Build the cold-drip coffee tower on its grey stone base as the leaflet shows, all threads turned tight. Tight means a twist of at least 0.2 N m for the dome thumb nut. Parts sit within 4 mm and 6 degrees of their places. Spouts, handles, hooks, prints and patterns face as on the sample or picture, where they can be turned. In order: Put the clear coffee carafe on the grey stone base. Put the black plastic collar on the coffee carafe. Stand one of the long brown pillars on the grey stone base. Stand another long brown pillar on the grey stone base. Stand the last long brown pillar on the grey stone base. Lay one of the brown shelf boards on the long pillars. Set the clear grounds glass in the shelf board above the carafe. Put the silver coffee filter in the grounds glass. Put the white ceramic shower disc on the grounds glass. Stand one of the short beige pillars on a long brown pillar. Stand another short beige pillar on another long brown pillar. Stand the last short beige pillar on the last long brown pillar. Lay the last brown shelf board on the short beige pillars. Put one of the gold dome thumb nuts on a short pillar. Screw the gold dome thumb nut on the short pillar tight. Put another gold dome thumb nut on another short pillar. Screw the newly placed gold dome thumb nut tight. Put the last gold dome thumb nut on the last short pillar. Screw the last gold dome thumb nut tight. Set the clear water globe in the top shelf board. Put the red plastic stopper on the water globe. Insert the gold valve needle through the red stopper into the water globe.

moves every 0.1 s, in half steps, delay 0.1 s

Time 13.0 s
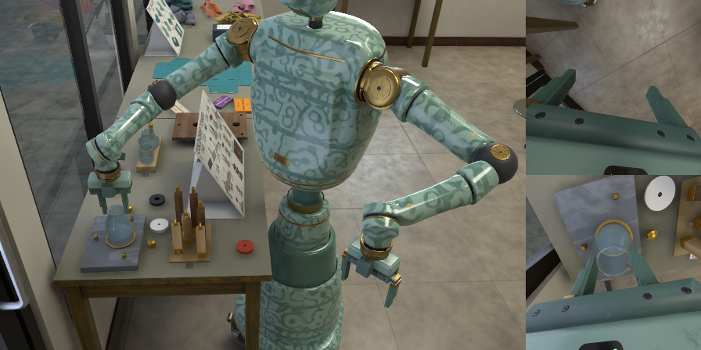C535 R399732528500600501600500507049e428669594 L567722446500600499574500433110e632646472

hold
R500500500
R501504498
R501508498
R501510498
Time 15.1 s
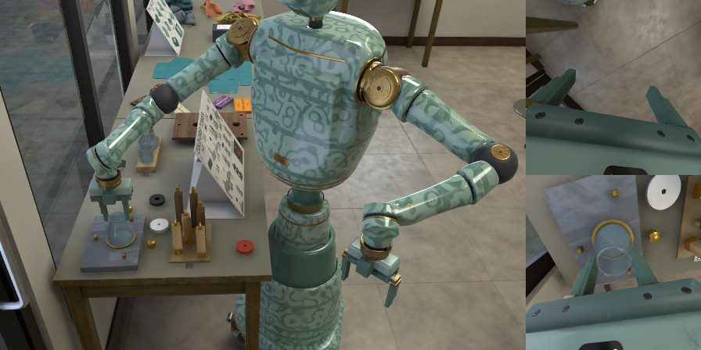C535 R399738527501600501600499508049e430670591 L567722446500600499574500433110e632646472

hold
R502500501
hold
R502492501
R500478500
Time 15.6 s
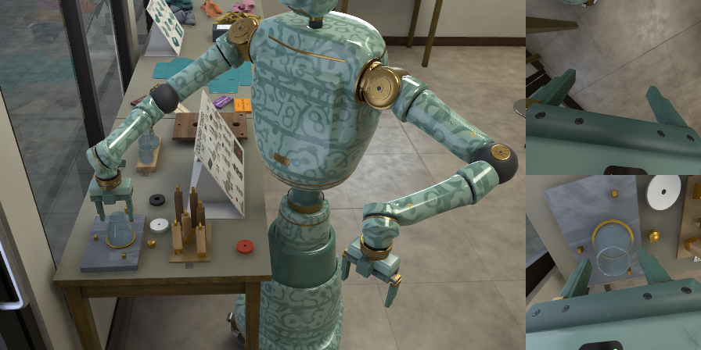C535 R399738528501600501600499508070e430670591 L567722446500600499574500433110e632646472

R502466508500498500500
R506462518500492500500
R514474539500486500500
R522496563500482500500
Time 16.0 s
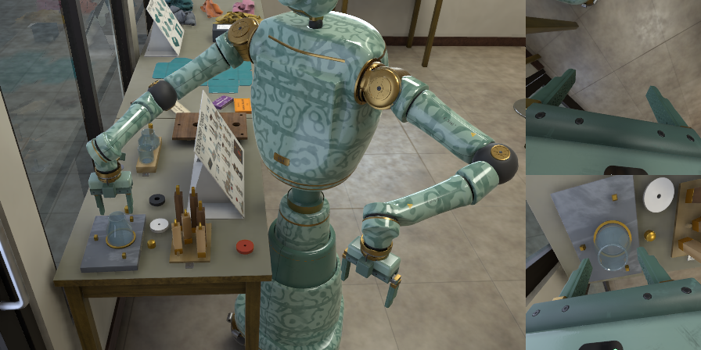C535 R400731529501600501599499510070e428669595 L567722446500600499574500433110e632646472

R529514583500478500500
R532526593500472500500
R535532596501470498500
R533534598501468498500
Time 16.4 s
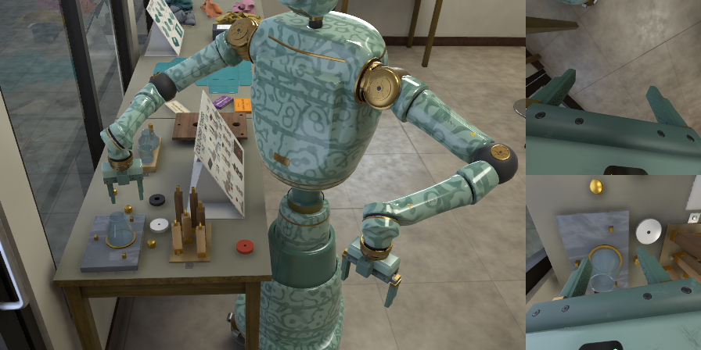C535 R406734548499600500596500529070e427670619 L567722447500600499574500433110e632646472

R533536598501468498500
R533536598500470500500
R532540590498472499500
R528546576499474497500
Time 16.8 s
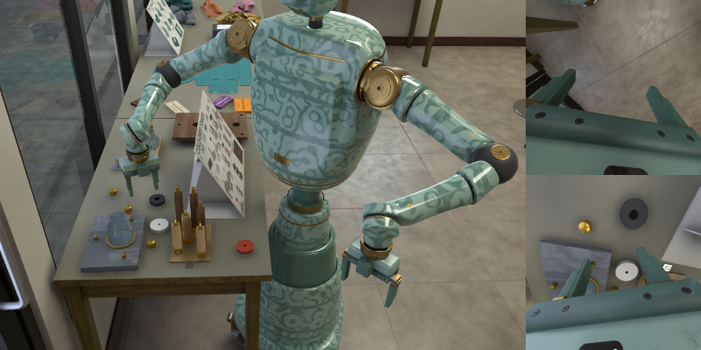C535 R413741566499600500588500548070e429668634 L567722447500600499574500433110e632646472

R519548554501482498500
R508542529500490500500
R504528509500494500500
R503512502
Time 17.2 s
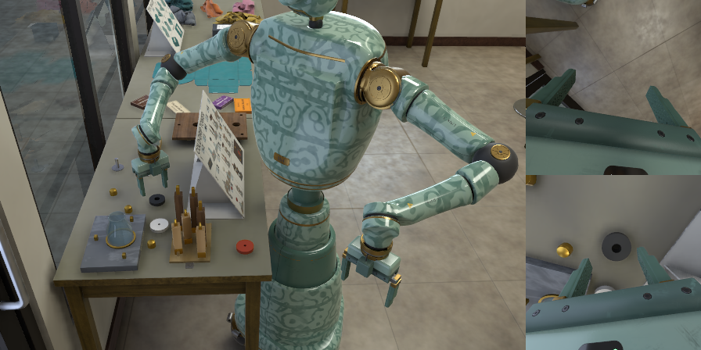C535 R417751579500600500579500561070e432667643 L567722447500600499574500433110e632646472

R502502501
hold
hold
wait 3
R499498497
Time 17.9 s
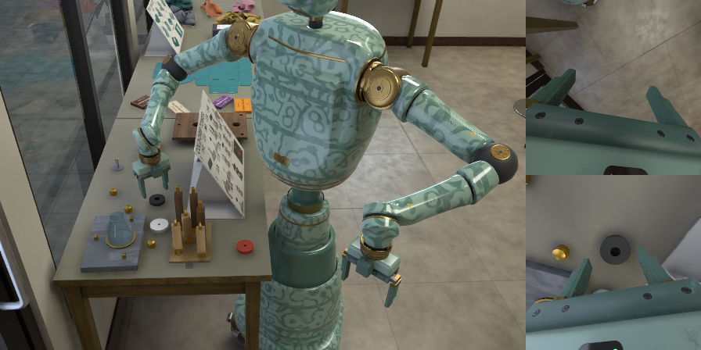C535 R417752579500600500579500561070e432667643 L567722447500600499574500433110e632646472

hold
R500500500
hold
R502504501
R505522503
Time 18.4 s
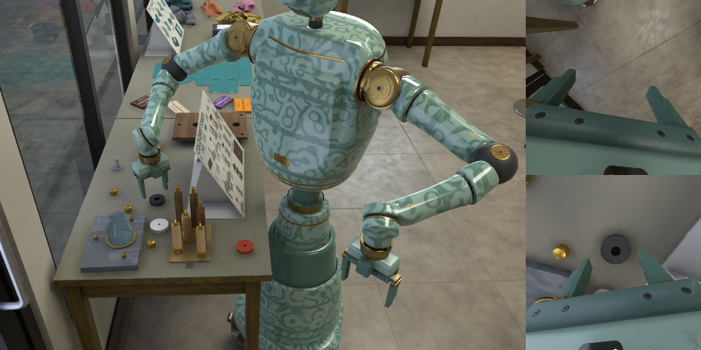C535 R417752578500600500579500561070e432667643 L567722447500600499574500433110e632646472

R507538504500502500500
R505540503
R502532501
R502518501
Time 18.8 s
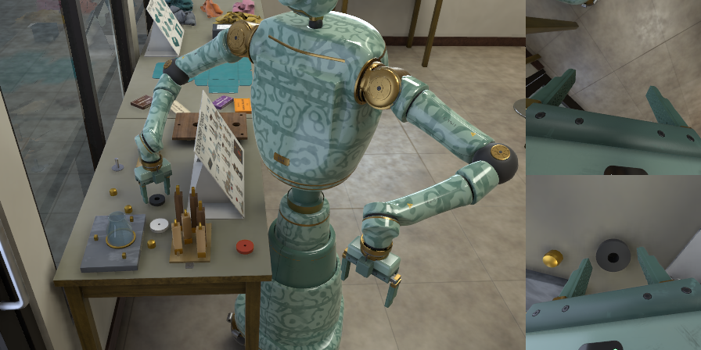C535 R418758579500600500580500561070e434671641 L567722447500600499574500433110e632646472

hold
hold
R500500500
R500500500500500500460
R500500500500500500460
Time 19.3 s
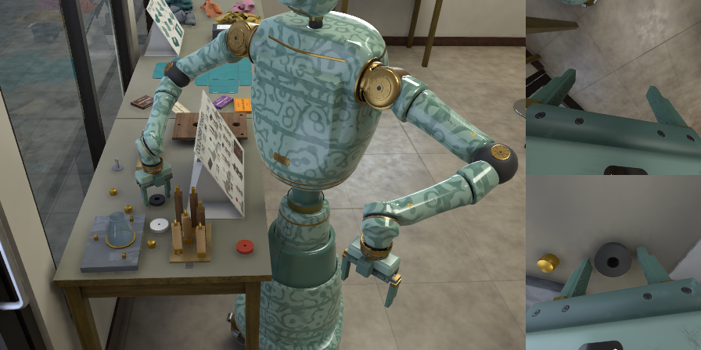C535 R418761579500600500579500561070e434672641 L567722447500600499574500433110e632646472

R500498500500500500460
R500500500500500500490
R500496500500500500490
R500486500500500500490
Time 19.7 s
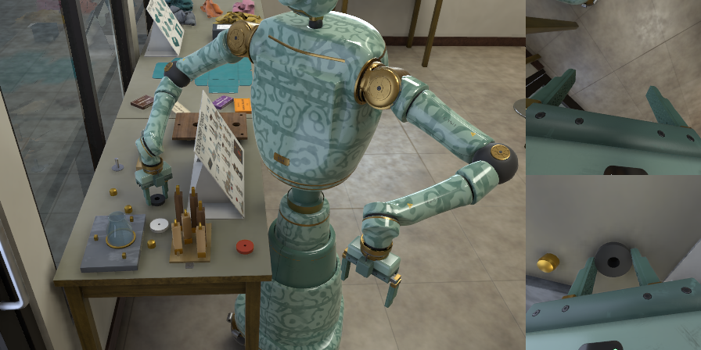C535 R418761579500600500579500561053e434672641 L567722447500600499574500433110e632646472

R499472497
R498454492500498500500
R494440480
R486428461500496500500
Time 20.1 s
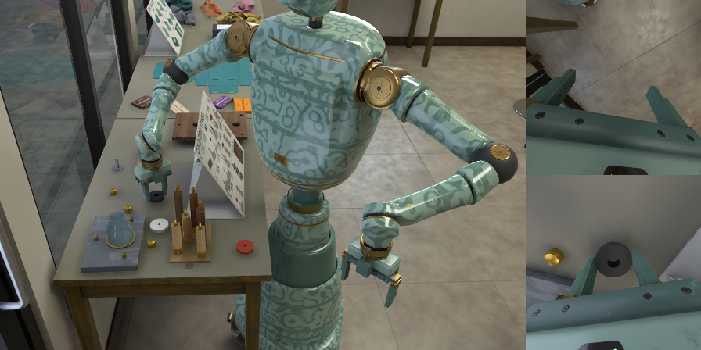C535 R418755578500600500579500561053e433669642 L567722447500600499574500433110e632646472

R484422443500494500500
R483420433
R479424431500496500500
R478432425500494500500
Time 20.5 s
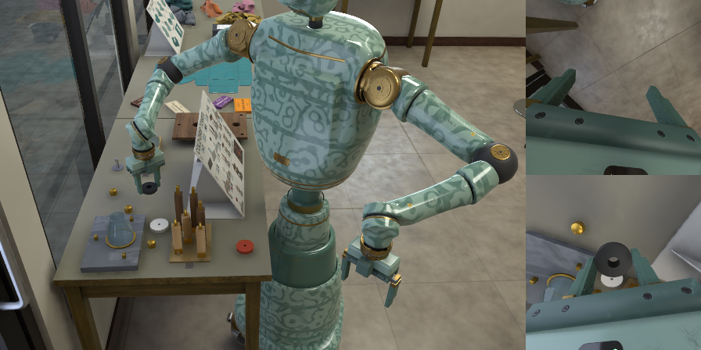C535 R414739567500600500577500563053e429666636 L567722447500600499574500433110e632646472

R476438421500494500500
R474448413500494500500
R472462408500494500500
R473480403499496502500
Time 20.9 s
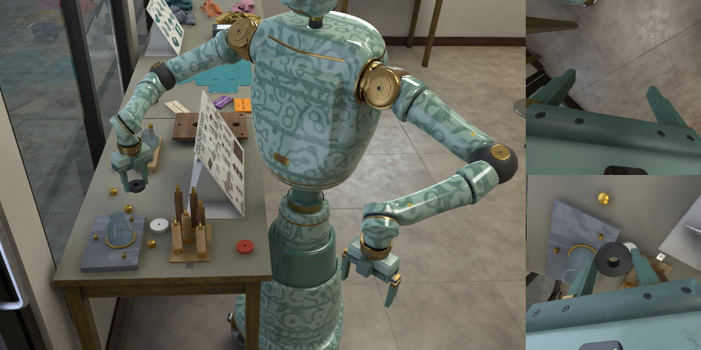C535 R408724547501600500574499567053e424666614 L567722447500600499574500433110e632646472

R473496406499496502500
R476512417499496502500
R481526436499496502500
R489534465
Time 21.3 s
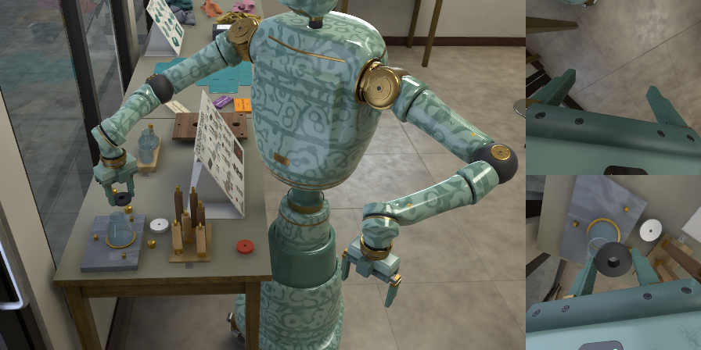C535 R403725528501600501572499569053e427667594 L567722446500600499574500433110e632646472

R496534488
R498522499
hold
hold
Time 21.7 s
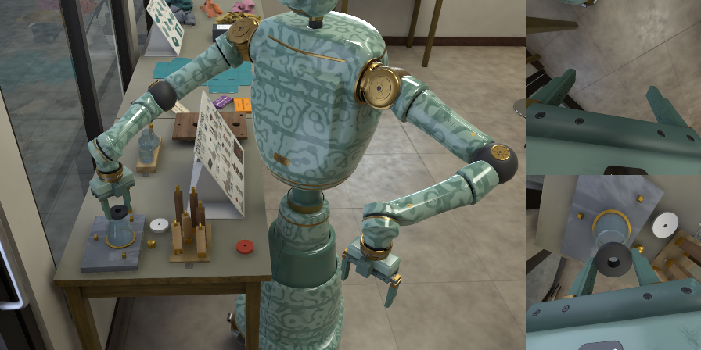C535 R402730525500600500572500570053e429668591 L567722447500600499574500433110e632646472

hold
hold
R501500503
hold
hold
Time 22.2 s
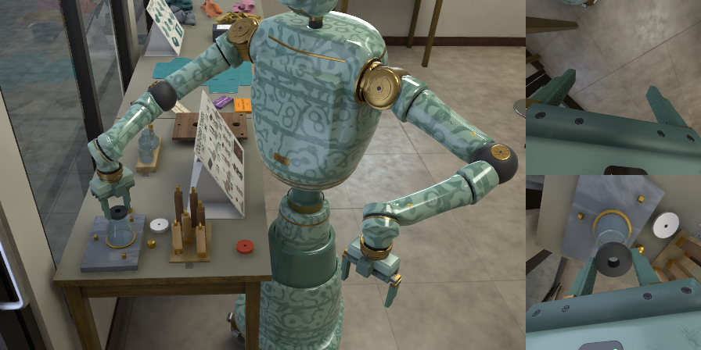C535 R402730525500600500572500570053e429668592 L567722446500600499574500433110e632646472

hold
R498500503
R497502505
R496504507
R494504506
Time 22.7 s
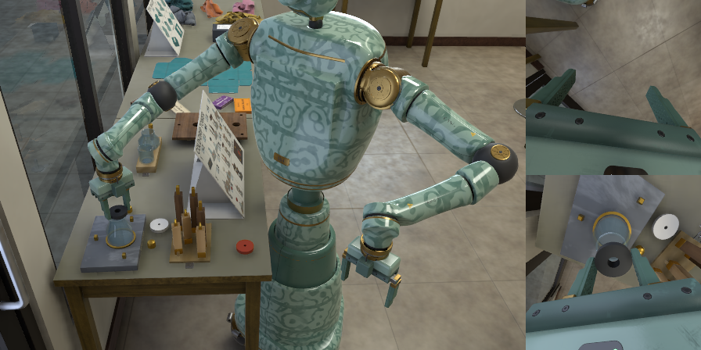C535 R401731526500600500572500570053e429669592 L567722446500600499574500433110e632646472

R494504506
R494504506
R494506506502500501500
R496506507
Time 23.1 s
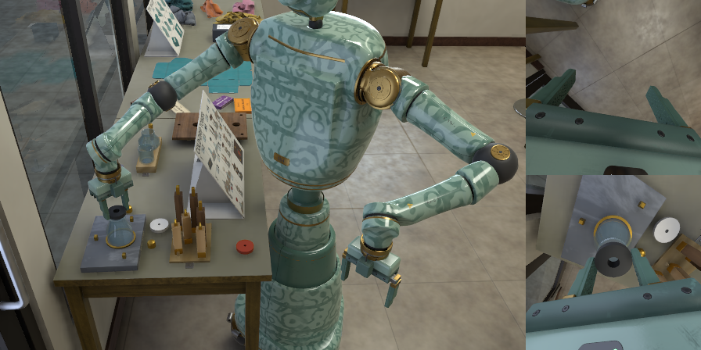C535 R400732527500600500572500570053e429669592 L567722446500600499574500433110e632646472

R498506503
R499508502
R500508500
R500508500
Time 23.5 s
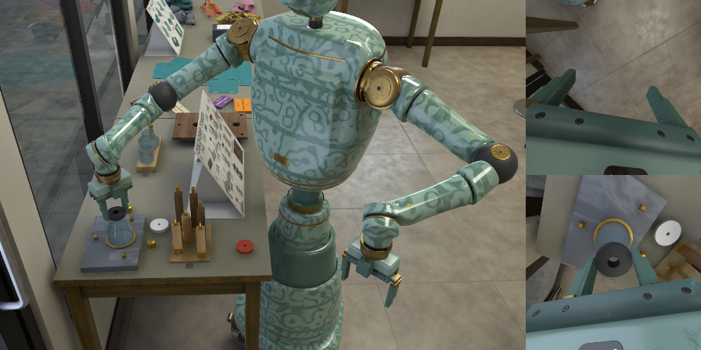C535 R399734527500600501572499570053e429669592 L567722446500600499574500433110e632646472

R500508500
R502508501
R502498501
hold
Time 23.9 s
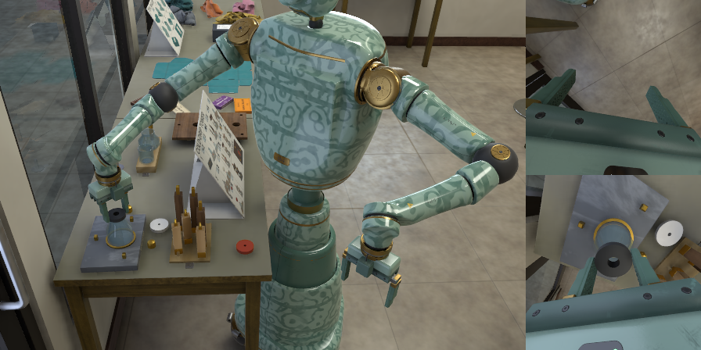C535 R399735527500600501572500570053e430670592 L567722447500600499574500433110e632646472

hold
R499500502
hold
hold
R500500500500500500512
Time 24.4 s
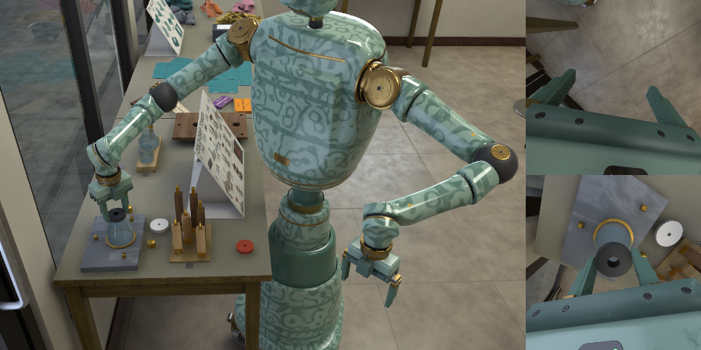C535 R399735527500600501572500570053e430670592 L567722447500600499574500433110e632646472

hold
hold
hold
R502496501
R502486501
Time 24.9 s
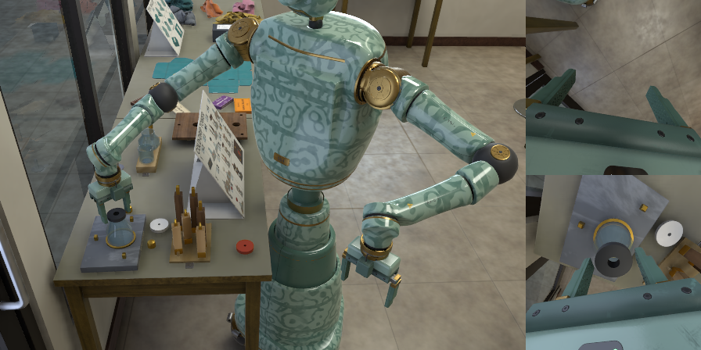C535 R399735527500600501572500570065e430670592 L567722446500600499574500433110e632646472

R501474503
R510458504498490499500
R523448509497480498500
R539448517496474495500
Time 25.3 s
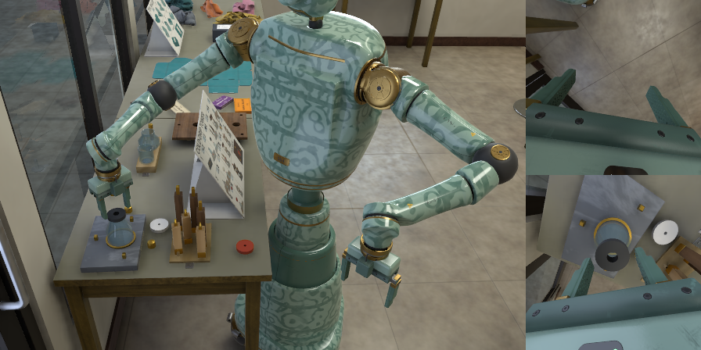C535 R401728528500600500568500573065e427668596 L567722446500600499574500433110e632646472

R553456521495468492500
R561464523495464492500
R562468524496464491500
R562472524498464492500
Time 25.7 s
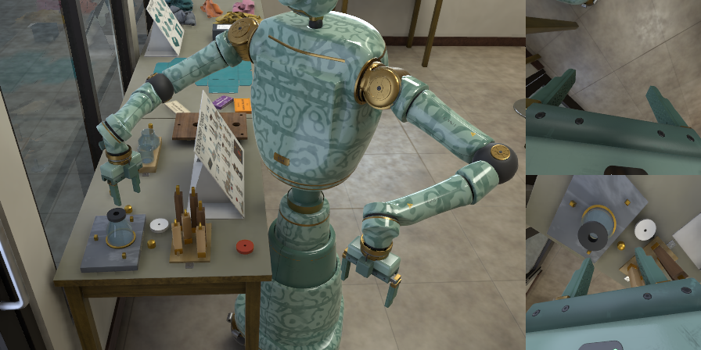C535 R412719532504600497549501587065e425666605 L567722447500600499574500433110e632646472

R561474523498464492500
R562474524499464490500
R562474524499464490500
R563474527499464490500
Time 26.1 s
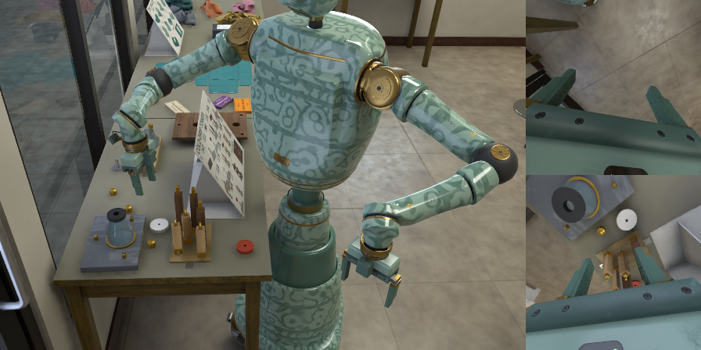C535 R425713537511599497524500597065e424665611 L567722447500600499574500433110e632646472

R566474527499464490500
R566482527499468490500
R561494526501472491500
R542512519501478494500
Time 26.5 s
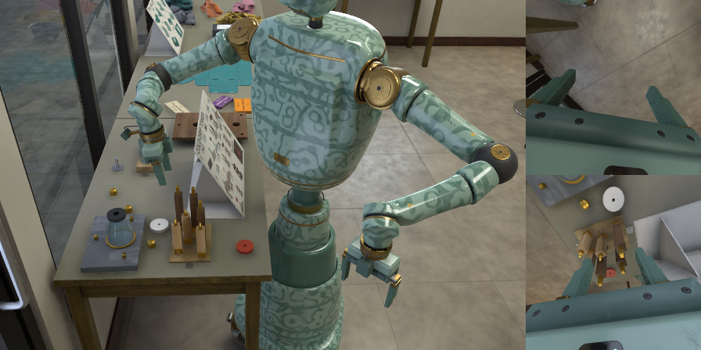C535 R437709542517599499502501600065e423663614 L567722447500600499574500433110e632646472

R521524508500486496500
R510518504
R503506502501498498500
hold
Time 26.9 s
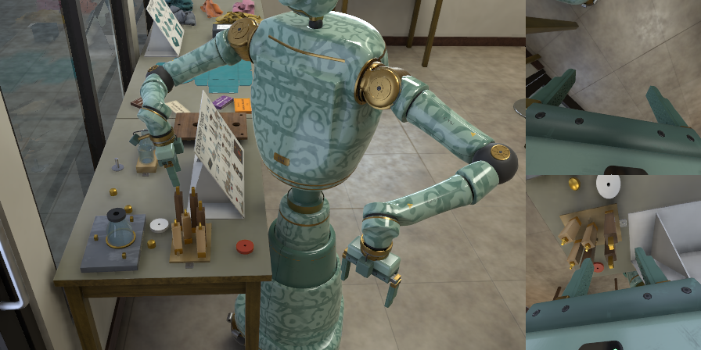C535 R443712544520598502491500600065e424666615 L567722446500600499574500433110e632646472

hold
R501516498500506500460
R502534497500510500460
R502546497500508500470e518532502
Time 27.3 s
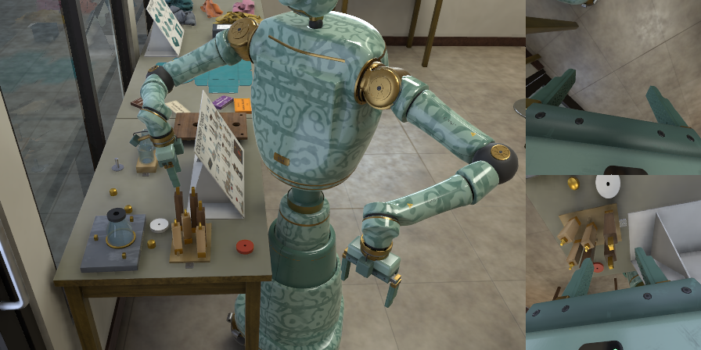C535 R444715544521598502493500600038e425668615 L567722446500600499574500433110e632646472

R501548498
R500542500
R500530500
R500514500
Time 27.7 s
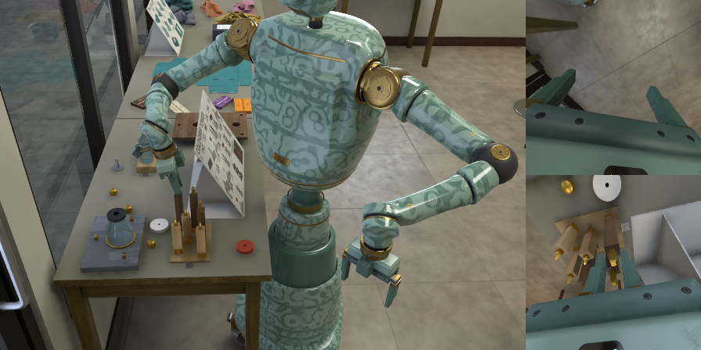C535 R444724544521598501495500600023e429673615 L567722447500600499574500433110e632646472

R502504501
hold
hold
R499498502500500500477
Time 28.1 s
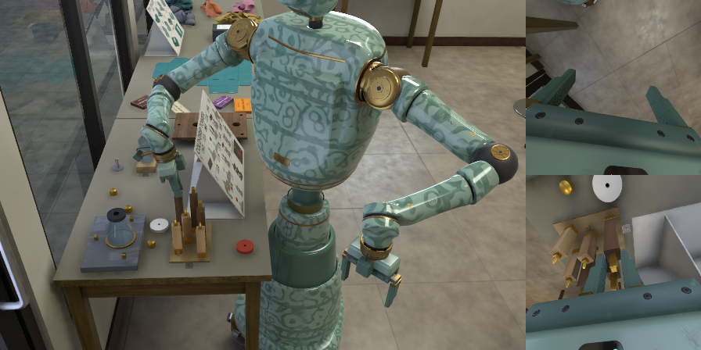C535 R444725544521598501495500600023e429673615 L567722446500600499574500433110e632646472

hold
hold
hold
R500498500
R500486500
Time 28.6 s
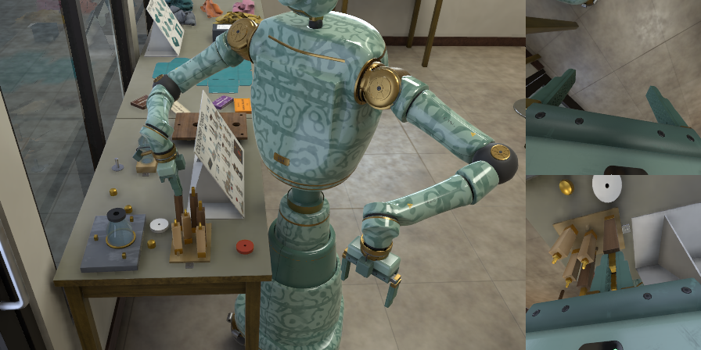C535 R444725544521598501495500600009e429673615 L567722446500600499574500433110e632646472

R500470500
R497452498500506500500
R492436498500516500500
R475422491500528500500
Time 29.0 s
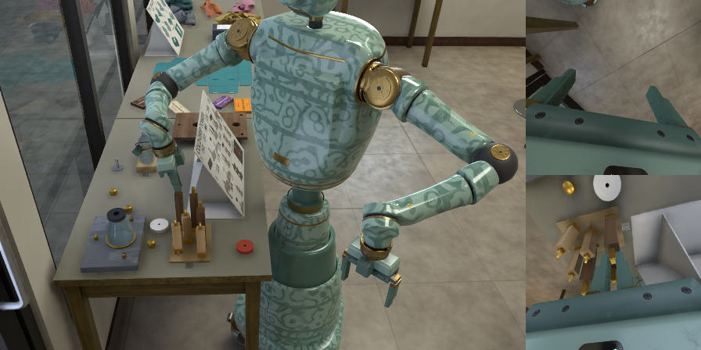C535 R443717543520598500499500600010e425668615 L567722447500600499574500433110e632646472

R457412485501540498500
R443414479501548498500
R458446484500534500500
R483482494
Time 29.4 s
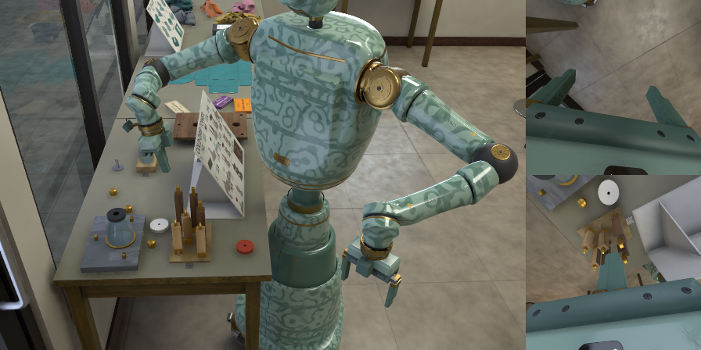C535 R434700540520598494529500596000e420657614 L567722446500600499574500433110e632646472

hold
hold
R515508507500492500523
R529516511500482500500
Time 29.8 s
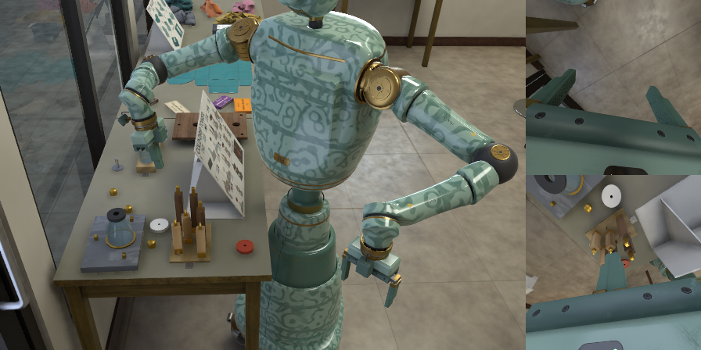C535 R433699540520598494530500595000e421658614 L567722447500600499574500433110e632646472

R537522513500474500500
R537528513500470500500
R532534513500470500500
R529536511500472500500
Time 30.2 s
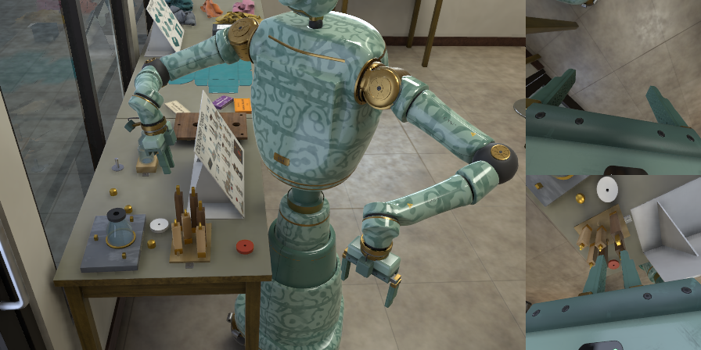C535 R440705542520598498511500599023e422662615 L567722447500600499574500433110e632646472

R519534507498478499500
R510530504500486500500
R503518502500494500500
hold
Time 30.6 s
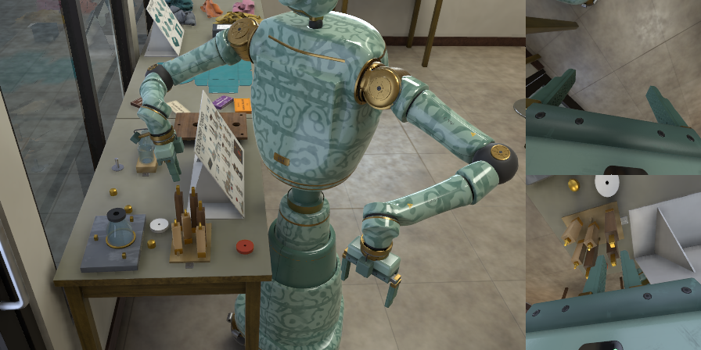C535 R444711544521598501497500600023e424665614 L567722447500600499574500433110e632646472

R499500502
hold
R499502502
R500516500
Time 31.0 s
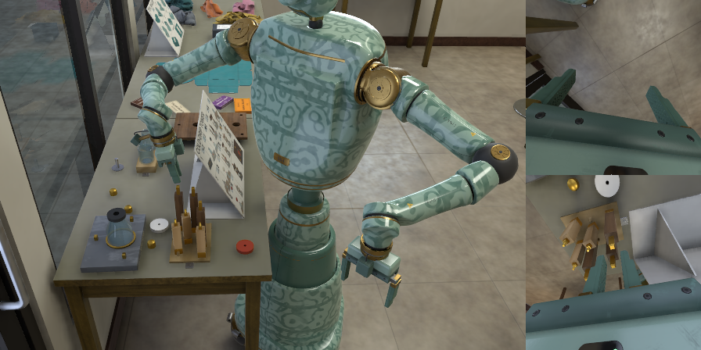C535 R444712544521598500496500600023e424666615 L567722447500600499574500433110e632646472

R500532500
R502544501
R502548501
R499540502500500500500
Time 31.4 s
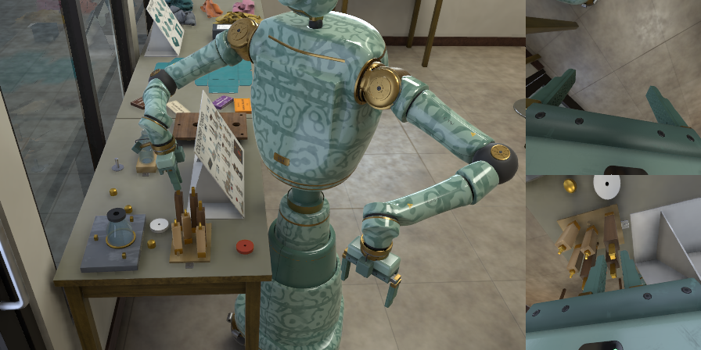C535 R444721544521598501496500600023e427670615 L567722447500600499574500433110e632646472

R499528502
R502514501
hold
R500500500
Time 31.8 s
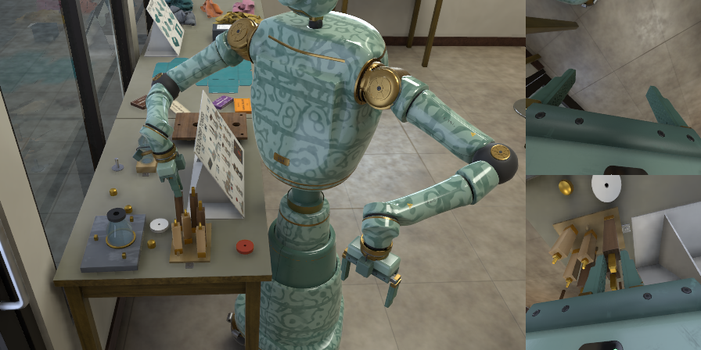C535 R444725544521598501496500600023e428672616 L567722447500600499574500433110e632646472

hold
R500498500500500500477
hold
hold
hold
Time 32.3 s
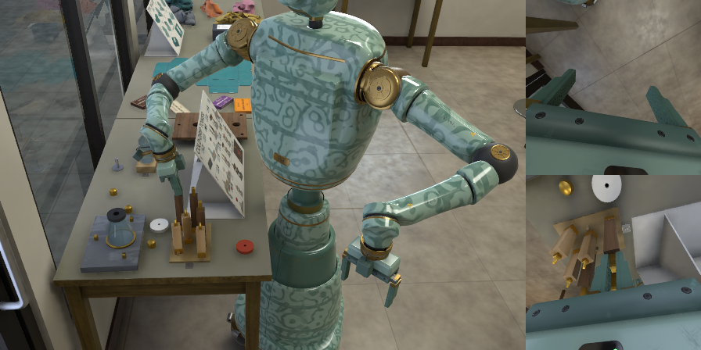C535 R444725544521598501496500600009e428672615 L567722446500600499574500433110e632646472

hold
R500486500
R500470500500502500500
R496452500500508500500e488480497
R492436498500514500500e484472499
